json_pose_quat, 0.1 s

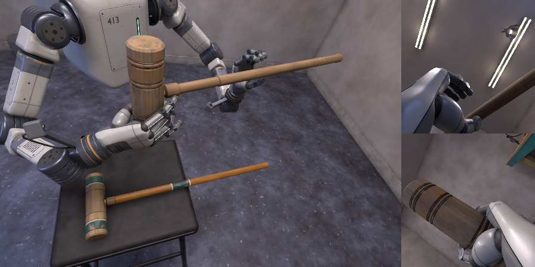R 393 -135 964, -29 92 28, 95 25 19, 35, tips 15 27 123, 20 94 126, 3 59 125, -12 74 122, -28 103 103. L 474 164 961, 75 -24 61, 59 -17 -79, 40, tips 15 -18 124, 21 -72 124, 4 -75 124, -13 -77 122, -28 -79 109. Camera 671 -355 1245, -38 56 -73, 75 66 12
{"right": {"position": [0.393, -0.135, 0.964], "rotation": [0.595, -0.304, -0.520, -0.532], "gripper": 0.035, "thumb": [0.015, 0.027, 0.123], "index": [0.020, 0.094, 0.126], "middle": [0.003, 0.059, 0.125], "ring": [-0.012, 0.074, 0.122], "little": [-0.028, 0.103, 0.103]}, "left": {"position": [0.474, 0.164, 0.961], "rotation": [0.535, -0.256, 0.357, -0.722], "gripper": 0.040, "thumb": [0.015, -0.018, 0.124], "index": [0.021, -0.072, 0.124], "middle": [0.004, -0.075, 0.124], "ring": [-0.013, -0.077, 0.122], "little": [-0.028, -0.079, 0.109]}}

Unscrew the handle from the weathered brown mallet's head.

{"right": {"position": [0.391, -0.136, 0.967], "rotation": [0.595, -0.290, -0.511, -0.548], "gripper": 0.019, "thumb": [0.015, 0.044, 0.119], "index": [0.022, 0.087, 0.127], "middle": [0.004, 0.050, 0.121]}, "left": {"rotation": [0.535, -0.256, 0.357, -0.721], "gripper": 0.044, "thumb": [0.015, -0.017, 0.125], "index": [0.021, -0.075, 0.125], "middle": [0.004, -0.077, 0.125]}}
